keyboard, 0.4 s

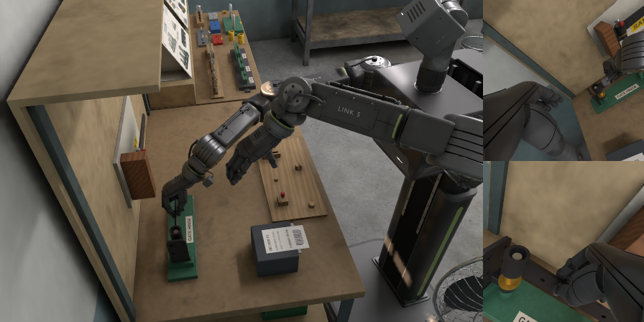R -217 823 714, -6 97 -25, -99 -9 -12, 0, tips 13 33 104, 20 44 106, 5 44 105, -9 36 47, -18 35 43. L -2 592 630, 0 100 0, 96 0 29, 81, tips 13 10 103, 18 -89 104, 3 -90 105, -11 -90 102, -24 -88 86. Base. Camera 941, -3 67 74, 100 4 0

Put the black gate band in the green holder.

R> f15
